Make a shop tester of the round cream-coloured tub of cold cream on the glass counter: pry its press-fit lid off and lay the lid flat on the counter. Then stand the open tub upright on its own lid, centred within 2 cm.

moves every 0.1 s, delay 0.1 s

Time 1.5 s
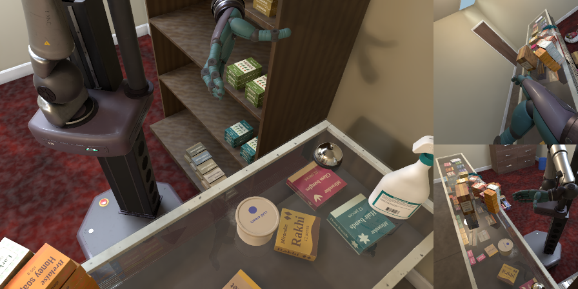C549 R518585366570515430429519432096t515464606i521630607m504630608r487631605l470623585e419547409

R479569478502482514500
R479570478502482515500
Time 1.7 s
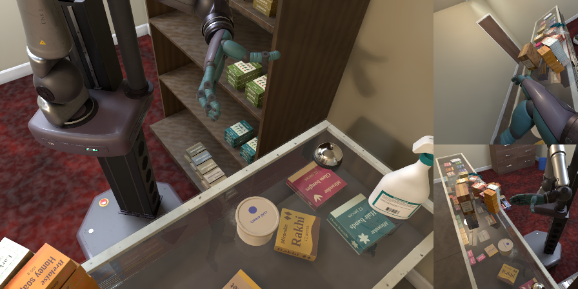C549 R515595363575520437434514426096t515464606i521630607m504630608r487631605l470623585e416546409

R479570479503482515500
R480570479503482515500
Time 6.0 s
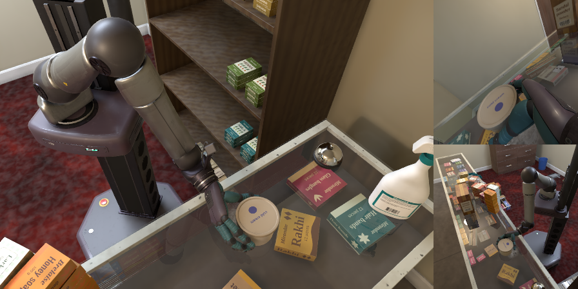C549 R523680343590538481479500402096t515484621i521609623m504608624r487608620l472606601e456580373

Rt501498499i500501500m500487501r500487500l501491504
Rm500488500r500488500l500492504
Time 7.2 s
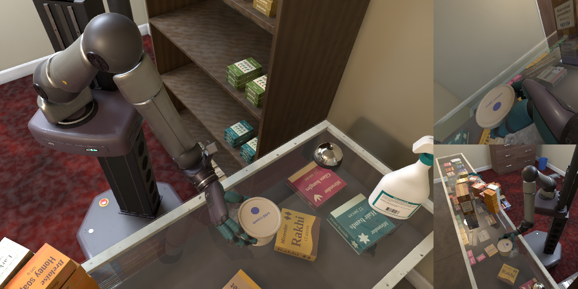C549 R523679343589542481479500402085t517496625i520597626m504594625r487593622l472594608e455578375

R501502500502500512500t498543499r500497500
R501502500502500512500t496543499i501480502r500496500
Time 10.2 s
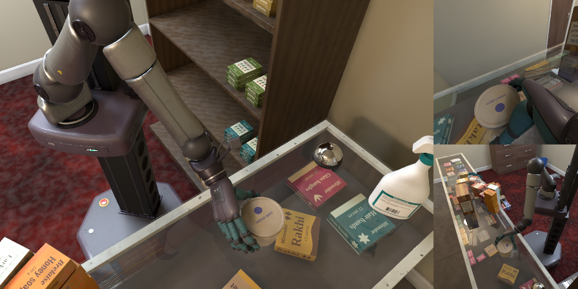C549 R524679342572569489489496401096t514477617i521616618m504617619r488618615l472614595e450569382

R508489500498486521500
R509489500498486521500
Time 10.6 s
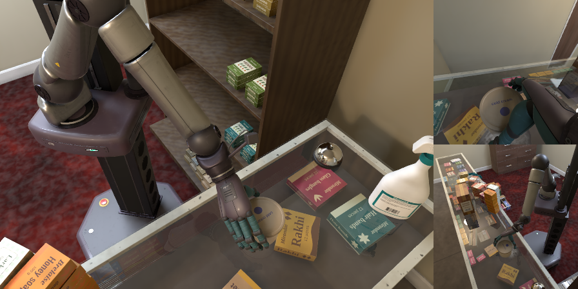C549 R527676342555583497505493400096t515477617i521617617m504617619r488618615l471615594e448564388

R509489501498486519500
R508491501498488517500
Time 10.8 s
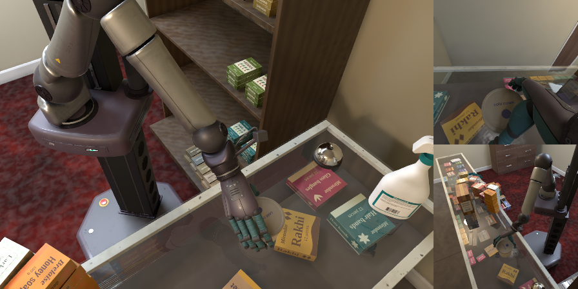C549 R528674342545589500513493401096t515477617i521617617m504617619r488618615l471615594e448563392

R506493501498491512500
hold
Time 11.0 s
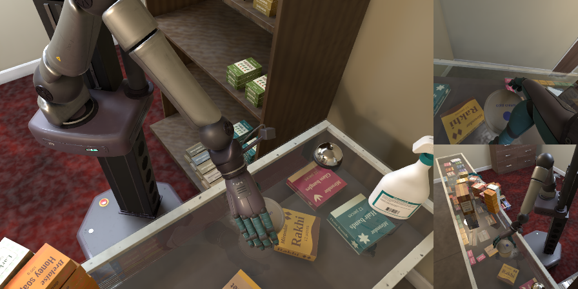C549 R529673343537593502520494402096t515477617i521617617m504617619r488618615l471615594e448563394

R500499501499497504500
hold
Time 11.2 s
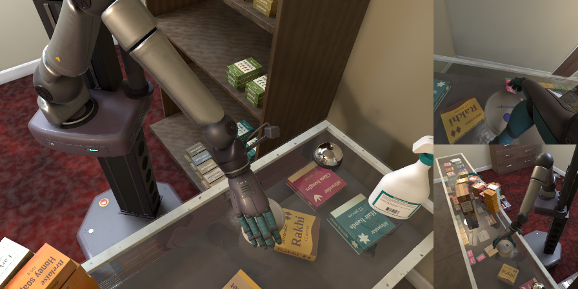C549 R529672343534594502523494403096t515477617i521617617m504617619r488618615l471615594e448562394

hold
hold
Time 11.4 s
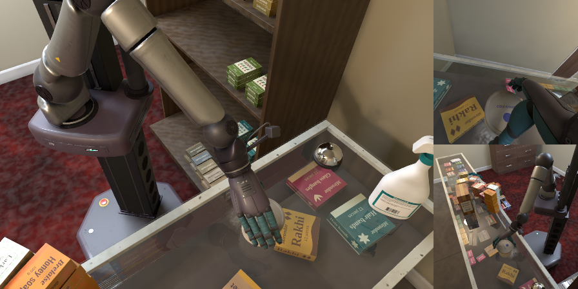C549 R529672343533594502524494403096t515477617i521617617m504617619r488618615l471615594e447562393

hold
R500500500t500503502i500494504m500494504r500493504l500494504
Rt500512506i500488507m500488506r500487506l500489508
R500501500500501500500i500488507m500487506r500487505l500490507
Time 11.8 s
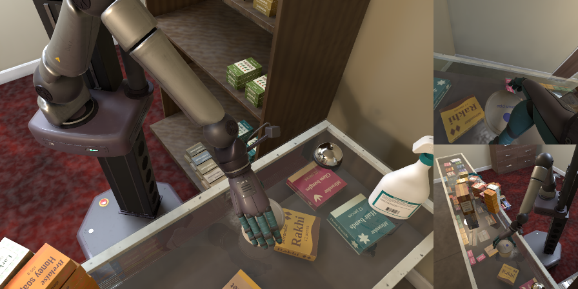C549 R529672343532595502524494403096t515478618i521616618m504616620r488617616l472613596e447562393

Ri500487505m500488503r500489503l501490506e502500503
Rt500508502i500488502m500489501r500489501l501492504
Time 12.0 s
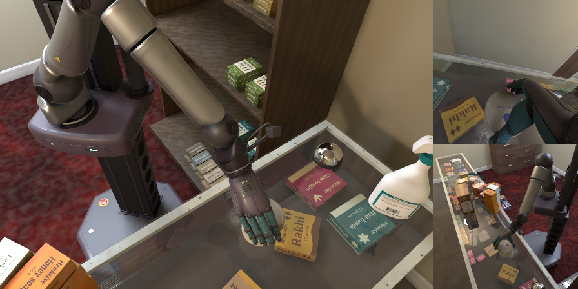C549 R529672343532595502524494403096t515484621i521609622m504609624r488609620l471607600e448562393

Rt500499500i500492501m500499500r500495500l500496502
R499501501t500505501i500502499r500499500l500499501
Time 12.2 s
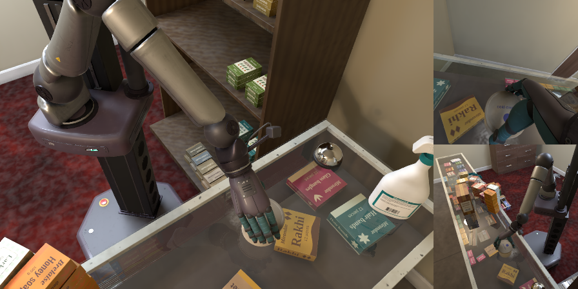C549 R529672343532595502523494403096t515486622i521601626m504603625r488601622l472600604e448563394

Rt500512503i500501500m500500501
Rt500516504i500499501m500498501
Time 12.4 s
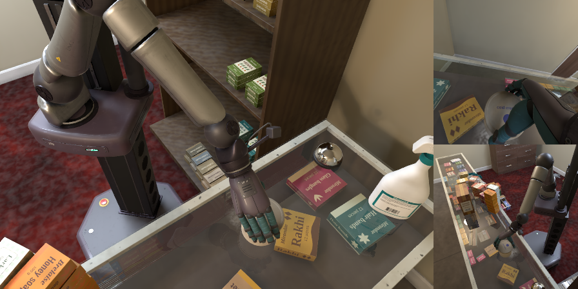C549 R529672343532595502523494403096t515484622i521600625m504603625r488600621l472599605e448563394

Rt499512503i500496502m500496501r500498501
R499499500t498515504i500490502m500490500r500497501l500496502
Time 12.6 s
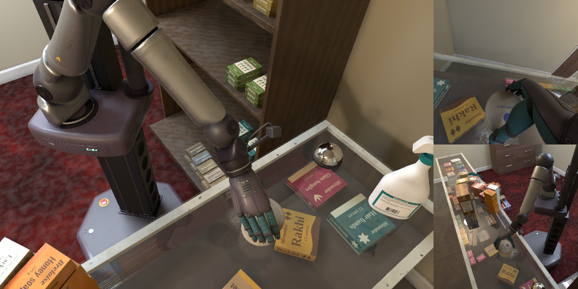C549 R529672343532595502523494403096t516487623i521603625m504605625r488601621l472599605e448563394

R499494500i500490502
R499487500t498516504i499492501m500491500r500498500
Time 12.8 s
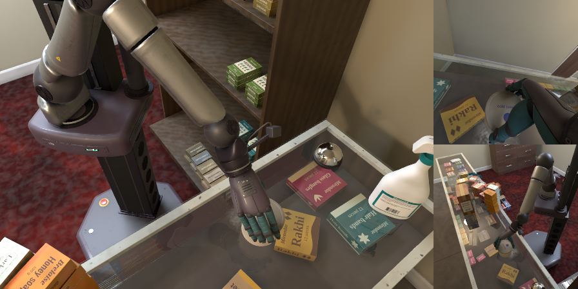C549 R529672343532595502523494403096t516488623i521602626m504604626r487601622l472598606e448562394

R499479501i499495500m500493500
R498474500500500499500i499497500
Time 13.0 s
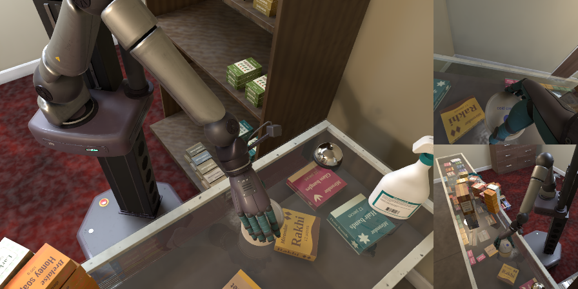C549 R530671343533595502523494403096t515488623i521598627m504602625r487600622l472595607e447562394

R499480501t500509502i500498499r500499500
R499487500i500501499r500499500
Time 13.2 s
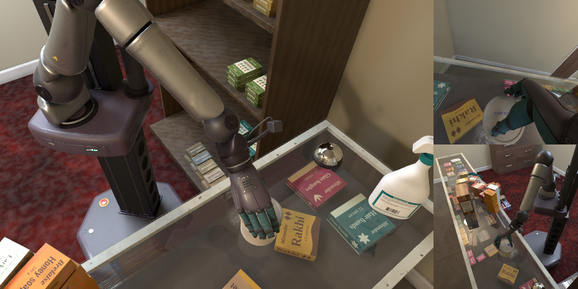C549 R529668343532595502523494403080t514499626i520592628m504597625r487599622l472595607e444560393

Rt501493498i501509497m500497500r500495500l500499500
Ri501503497
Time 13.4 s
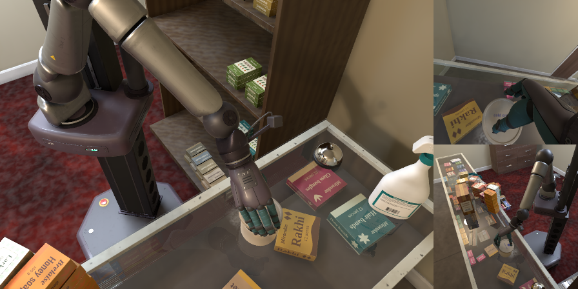C549 R529664343533594502523494403073t515504627i520589628m504596625r487599622l472595607e442559393

Rr500496500
Rt500499499i500499498m500499500r500498500
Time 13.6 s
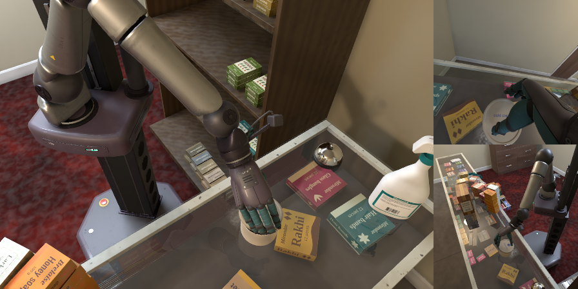C549 R529664343533594502523494403080t515499626i521593628m504594625r487595622l472594607e442559393

Rt500502499
Rt500503500
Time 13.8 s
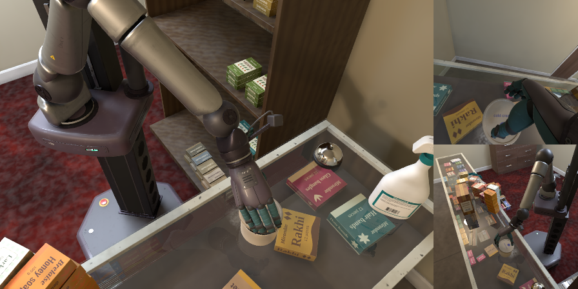C549 R529664343533594502523494403080t515497625i521591626m504593625r488594622l472594607e442559393

Rt500498500i500505500m500505500r500505500l500504499
Rt500487497i500515497m500517498r500517498l500513493
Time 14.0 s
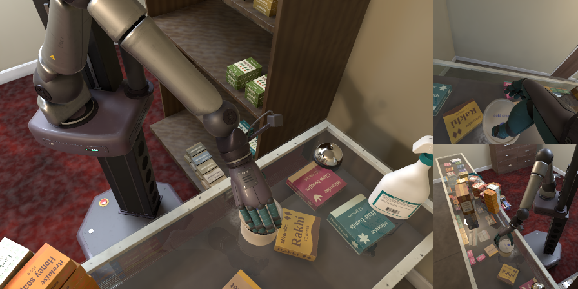C549 R529664343533594502523494403079t515499625i521592626m504593625r488593622l472594607e442559393

Rt500479493i500523492m500522494r500518496l500519488
Rt497482493m500517494r500515495
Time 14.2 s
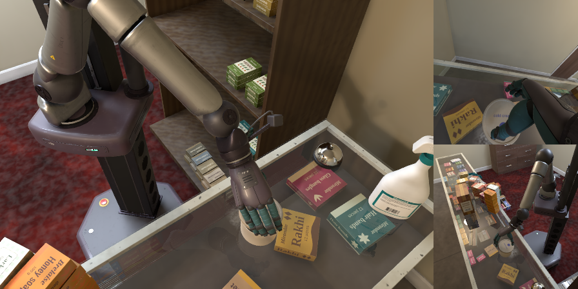C549 R529664343533594502523494403089t515495624i521598625m504599625r487600622l472599605e442559393

Rt498489495i500510495m500509495r500510495
Rt500496498m500504498l500503498
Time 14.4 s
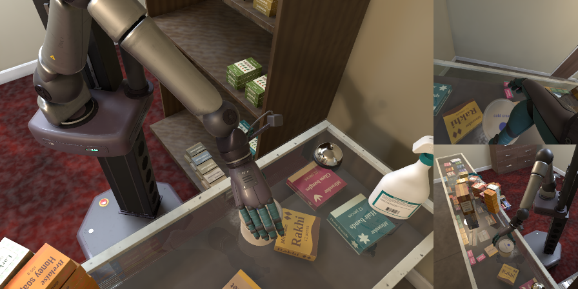C549 R529664343533594502523494403096t514479618i521615619m504615620r487613617l472613596e442559393

R499501501t501499499
R498506503498500500500
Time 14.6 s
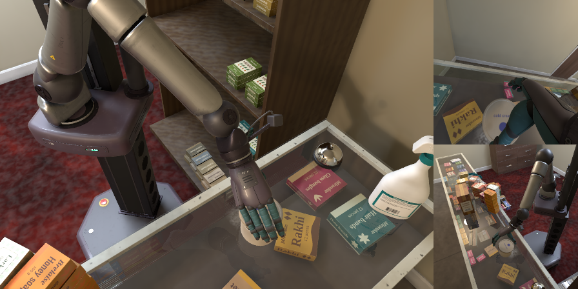C549 R529664343533594502523494403096t514477617i521617618m504617619r487617615l472615594e442559393

R498513505496499501500t501500500
R497520507493499501500
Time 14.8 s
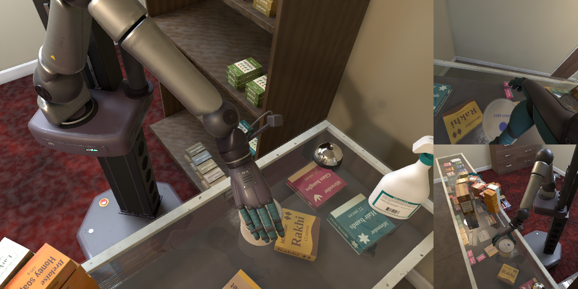C549 R529664343533594501523493403096t514477617i521617618m504617619r487618615l472615594e442559393

R497523509492499501500t501500500
R497520508493499501500
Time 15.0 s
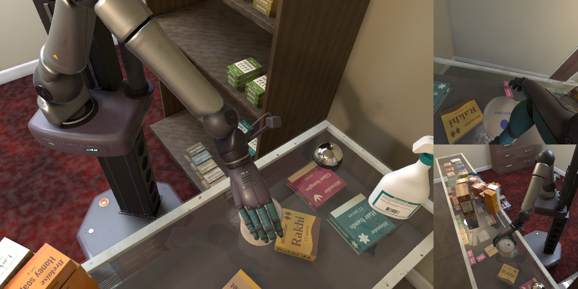C549 R529667344532595498524490403096t515477617i521617618m504618619r487618615l472615594e445560395

R497514505
R498508503
